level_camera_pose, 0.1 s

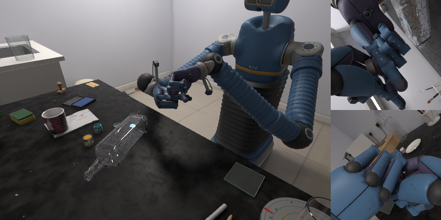R 74 285 568, 93 -2 -37, -37 10 -92, 0, tips 14 41 144, 27 49 136, 6 35 70, -9 36 57. L 37 258 517, -22 18 -96, 97 -3 -23, 19, tips 15 -18 145, 15 -68 142, 6 -36 74, -9 -32 70. Camera 459, -1 50 86, 100 1 0
R518571392593498463463510408000t500500500i500500500m500500500r500500500 L509565379478518404597497477019t500500500i500500500m500500500r500500500

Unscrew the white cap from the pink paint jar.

R519571392593498463463510408000t506537489i492476489m501501496r500500501 L509565379478518404597497478019t499502500i500503500m500501505
